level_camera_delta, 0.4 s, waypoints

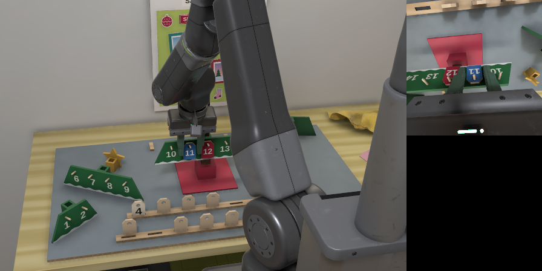R -22 718 1087, -5 98 21, -98 0 -20, 36. Base. Camera 838, 1 53 85, 100 -1 0

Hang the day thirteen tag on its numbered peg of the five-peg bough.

R496495432482500496506
